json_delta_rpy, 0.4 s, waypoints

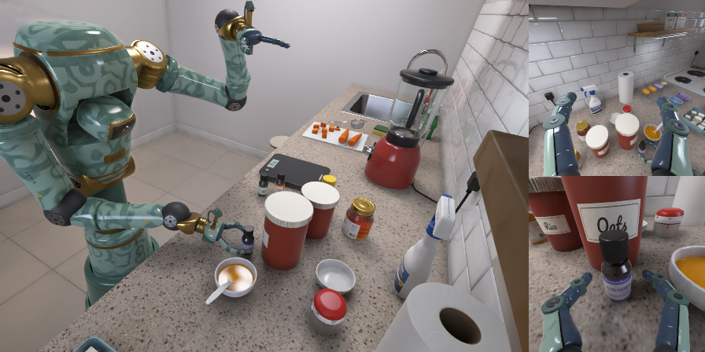R 442 35 34, 92 32 -22, 32 -95 0, 50, tips 0 -30 96, 0 30 97. L 384 178 431, 87 -47 -13, -49 -86 -12, 82, tips 0 47 97, 0 -46 97. Camera 664 -379 520, -35 76 -54, 88 47 9

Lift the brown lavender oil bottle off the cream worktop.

{"right": {"position": {"x": 0.0, "y": -0.1, "z": 0.0}, "grip": 0.42, "thumb": {"thumb_x": 0.0, "thumb_y": 7.7, "thumb_z": 0.0}, "index": {"index_x": 0.0, "index_y": -8.4, "index_z": 0.0}}, "left": {"position": {"x": 13.2, "y": -26.6, "z": -43.1}, "rotation": {"roll": 22.0, "pitch": 5.4, "yaw": -4.2}, "grip": 0.59, "thumb": {"thumb_x": 0.0, "thumb_y": -14.8, "thumb_z": -0.1}, "index": {"index_x": 0.0, "index_y": 19.7, "index_z": -0.2}}}
